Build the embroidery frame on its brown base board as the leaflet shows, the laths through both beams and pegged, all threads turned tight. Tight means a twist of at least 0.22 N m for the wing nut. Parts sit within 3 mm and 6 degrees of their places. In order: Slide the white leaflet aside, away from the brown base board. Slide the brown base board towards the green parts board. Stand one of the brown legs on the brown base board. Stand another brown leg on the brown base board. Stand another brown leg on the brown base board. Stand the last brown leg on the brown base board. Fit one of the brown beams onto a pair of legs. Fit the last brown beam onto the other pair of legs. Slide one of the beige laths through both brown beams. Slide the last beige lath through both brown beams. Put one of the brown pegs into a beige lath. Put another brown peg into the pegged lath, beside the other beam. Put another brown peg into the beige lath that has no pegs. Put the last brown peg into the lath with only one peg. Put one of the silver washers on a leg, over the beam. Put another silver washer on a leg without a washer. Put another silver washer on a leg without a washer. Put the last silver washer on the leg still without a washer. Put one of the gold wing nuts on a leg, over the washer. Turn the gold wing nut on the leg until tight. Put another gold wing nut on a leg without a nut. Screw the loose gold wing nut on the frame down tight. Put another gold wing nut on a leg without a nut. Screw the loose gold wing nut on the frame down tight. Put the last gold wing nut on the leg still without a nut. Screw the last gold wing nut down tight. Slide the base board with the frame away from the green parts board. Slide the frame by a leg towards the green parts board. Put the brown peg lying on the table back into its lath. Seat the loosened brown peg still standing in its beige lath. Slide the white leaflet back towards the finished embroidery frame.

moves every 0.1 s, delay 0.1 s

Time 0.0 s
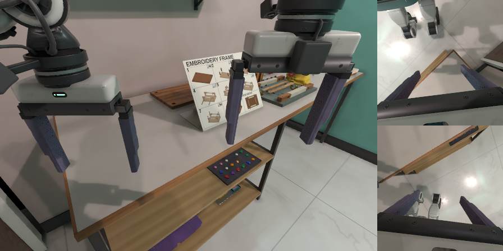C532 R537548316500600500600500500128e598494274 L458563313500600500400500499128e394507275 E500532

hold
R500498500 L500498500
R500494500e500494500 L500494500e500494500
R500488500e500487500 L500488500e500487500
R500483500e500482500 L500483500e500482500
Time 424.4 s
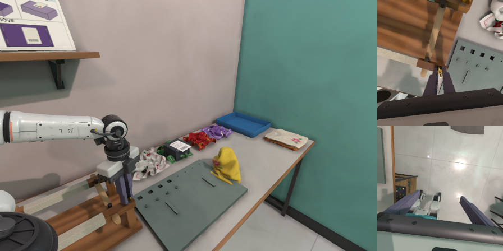C524 R590552259500600500566500425128e599497186 L449617361500600500556500583014e394531314 E549524

L500503500500555500500e499504500
L500503500500555500500
L500503500499556500500
L500503500499556500500
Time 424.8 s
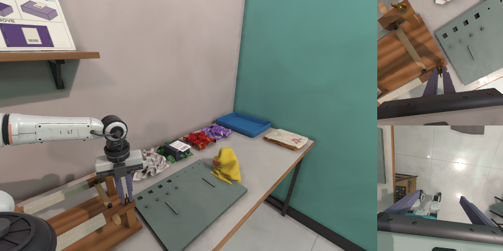C524 R590552259500600500566500425128e599497186 L449618361500600500597500524014e394532313 E549524

L499503500500555500500
L499503500500555500500
L500503500499555500500e499504500
L500503500499555500500
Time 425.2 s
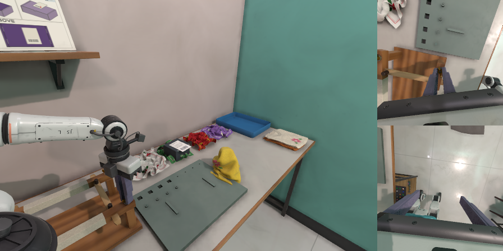C524 R590552259500600500566500425128e599497186 L449618361500600500583500444014e394531313 E549524

L500503500500555500500
L500503500500555500500
L499503500499555500500
L499503501499555500500e500504501
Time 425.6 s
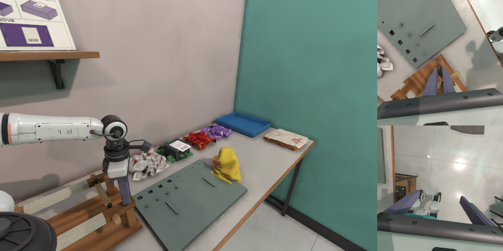C524 R590552259500600500566500425128e599497186 L449618361500600500514500401014e394532313 E549524

L500503500500555500500
L500503500500556500500
L500503500500556500500
L499503501500555500500
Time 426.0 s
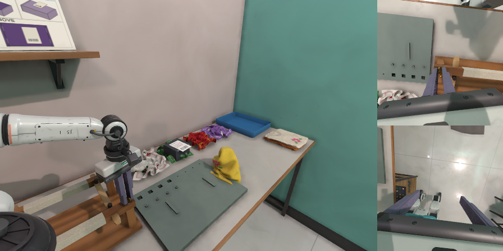C524 R590552259500600500566500425128e599497186 L449618361500600500436500423014e394532313 E549524

L499503501500555500500e500505501
L500503500500555500500
L500503500500555500500
L500503500500553500500
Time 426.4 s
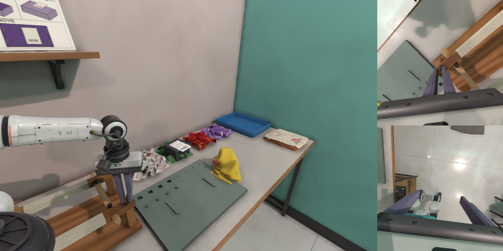C524 R590552259500600500566500425128e599497186 L449618361500600500400500507014e394533313 E549524

L500503500500544500500
L500503500500532500500
L500503501500517500500
hold
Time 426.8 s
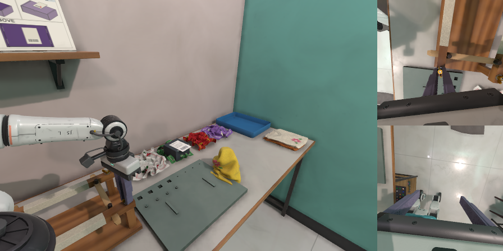C524 R590552259500600500566500425128e599497186 L449618361500600500420500560014e394533313 E549524

hold
L500500501
hold
hold
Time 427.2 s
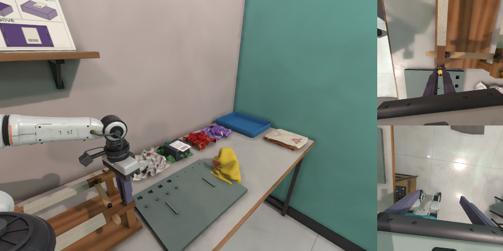C524 R590552259500600500566500425128e599497185 L449618361500600500421500562014e394533313 E549524

hold
L500501500500500500530
hold
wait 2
L500500500
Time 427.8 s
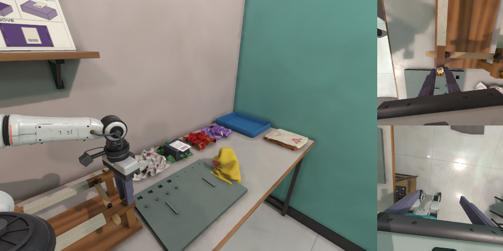C524 R590552259500600500566500425128e599497185 L449618361500600500421500562039e394533313 E549524

hold
L500500500500499500500
L500501500500483500500
L499502500500463501500
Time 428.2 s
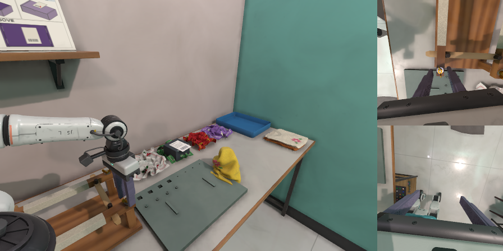C524 R590552259500600500566500425128e599497185 L449618361500600500419500558044e394533313 E549524

L499501500500451501500
L500501500501447500500
L500500499501446500500e499502499
L500499500500446500500
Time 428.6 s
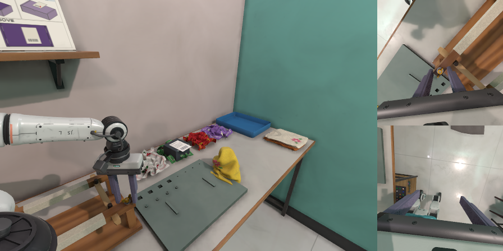C524 R590552259500600500566500425128e599497185 L449619361499600500403499477044e394532313 E549524

L500500500500446499500
L500500500500445500500
L500499500500445500500
L500500500500446500500e499501499
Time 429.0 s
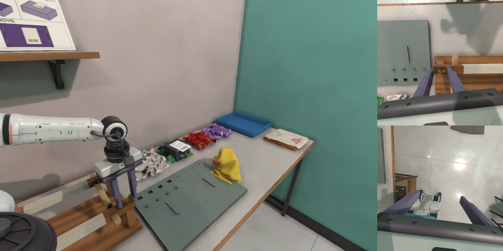C524 R590552259500600500566500425128e599497185 L449619361500600500452499412044e394531313 E549524

L500500500500446500500
L500500500500446500500
L500500500501446500500
L500499500501445500500
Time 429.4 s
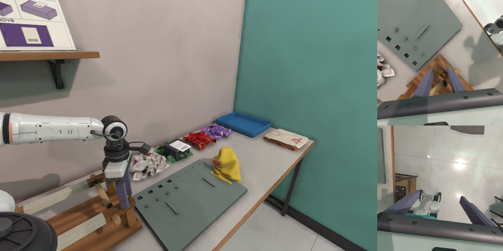C524 R590552259500600500566500425128e599497185 L449618361500600499522500402044e394531313 E549524

L500499500500445500500e500501500
L500500500500446500500
L501500500500446500500
L500500500500446500500
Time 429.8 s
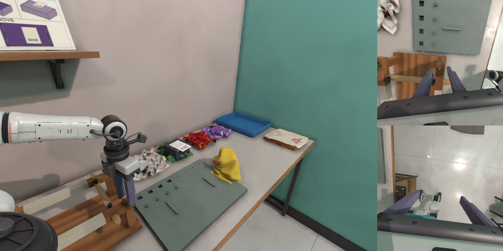C524 R590552259500600500566500425128e599497185 L449618361500600500592500461044e394530313 E549524

L500500500500446500500e500500500
L500500500500445500500
L500500500500445500500
L500499500500446501500e500499500
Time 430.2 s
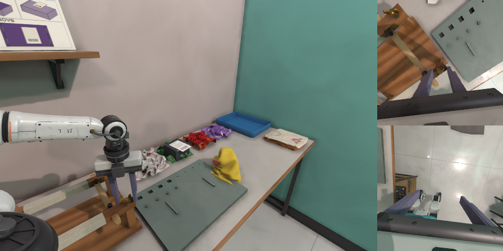C524 R590552259500600500566500425128e599497185 L449618361500600500591500542044e395530313 E549524

L500499500500446501500
L500500500500446500500
L500500500500446500500e499502500
L500500500500446500500
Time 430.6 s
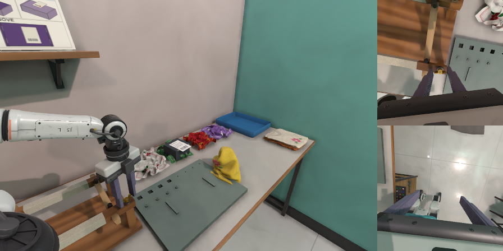C524 R590552259500600500566500425128e599497185 L449618361500600500530500595044e394530313 E549524

L500500500500447500500
L500500500500450501500
L500499500500467501500
L500500500500488500500
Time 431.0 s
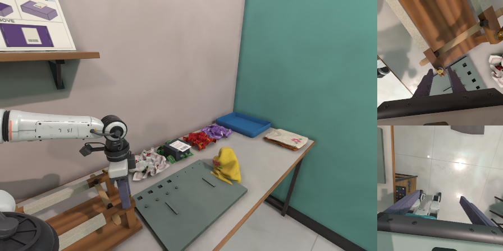C524 R590552259500600500566500425128e599497185 L449618361499600500463500593044e395529314 E549524

hold
L500500500500500500460
L500500500500500500460
L500500500500500500460
hold
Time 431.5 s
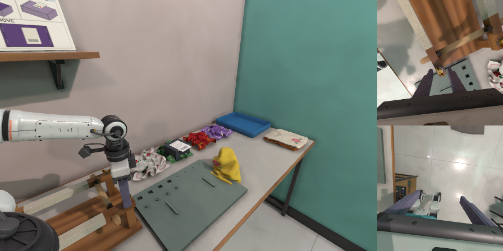C524 R590552259500600500566500425128e599497185 L449618361500600500461500592043e395529313 E549524

L500500500500500500466
hold
L500500500500502500500
L500500500500518500500
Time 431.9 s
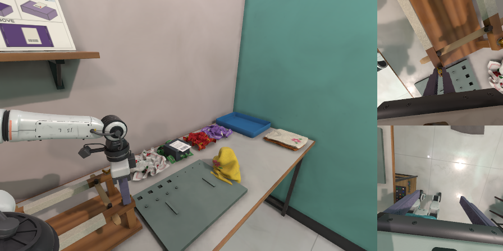C524 R590552259500600500566500425128e599497185 L449618361500600500462500592013e395529313 E549524

L500500500500537500500
L500500500500549500500e498505499
L500500500500553500500
L500500500500554500500
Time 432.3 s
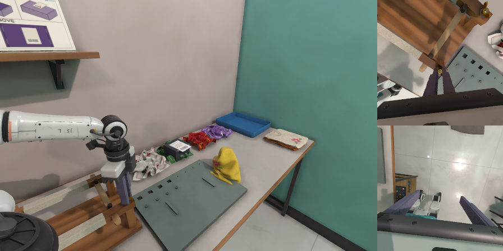C524 R590552259500600500566500425128e599497185 L449618361500600500528500596013e394530313 E549524

L500500500500554500500
L500500500500554500500
L500500500500555500500
L500500500500555500500e500503500
